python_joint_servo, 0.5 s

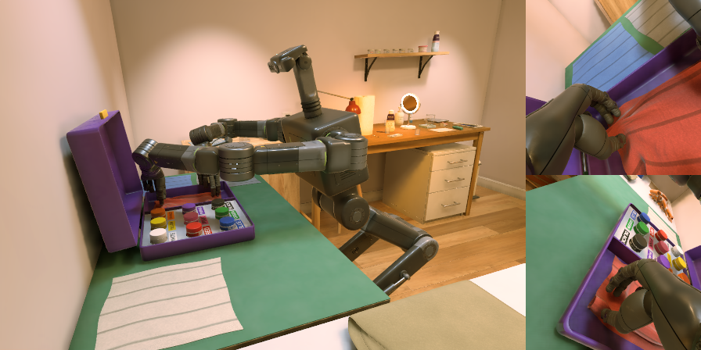R joints 101 54 -84 116 108 -61 -31, 437 -111 31, 0 2 -100, 1 100 2, 26, tips 15 26 124, 24 67 125, 7 68 125, -10 41 63, -22 40 56. L joints 106 -2 -90 42 120 -65 -52, 626 -116 30, 0 -1 -100, 0 100 -1, 25, tips 15 -26 124, 24 -68 125, 6 -64 124, -10 -40 65, -21 -39 58. Torso joints 130. Base. Camera 588 983 440, -28 -91 -31, -95 31 -4
right.servo_j([1.768, 0.940, -1.461, 2.031, 1.892, -1.057, -0.544])
right.gripper.move(0.026)
right.move_thumb(0.015, 0.026, 0.124)
right.move_index(0.024, 0.067, 0.125)
right.move_middle(0.007, 0.068, 0.125)
right.move_ring(-0.010, 0.041, 0.063)
right.move_little(-0.022, 0.040, 0.056)
left.servo_j([1.845, -0.041, -1.567, 0.732, 2.086, -1.141, -0.908])
left.gripper.move(0.025)
left.move_thumb(0.015, -0.026, 0.124)
left.move_index(0.024, -0.068, 0.125)
left.move_middle(0.006, -0.064, 0.124)
left.move_ring(-0.010, -0.040, 0.065)
left.move_little(-0.021, -0.039, 0.058)
torso.move(0.130)
base.move(0.000, 0.000, 0.000)

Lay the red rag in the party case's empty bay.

right.servo_j([1.767, 0.950, -1.457, 2.033, 1.897, -1.062, -0.552])
right.gripper.move(0.028)
right.move_thumb(0.014, 0.024, 0.125)
right.move_index(0.024, 0.069, 0.125)
right.move_ring(-0.010, 0.040, 0.066)
right.move_little(-0.021, 0.040, 0.058)
left.servo_j([1.845, -0.051, -1.565, 0.720, 2.085, -1.144, -0.909])
left.gripper.move(0.028)
left.move_thumb(0.015, -0.025, 0.124)
left.move_middle(0.006, -0.069, 0.125)
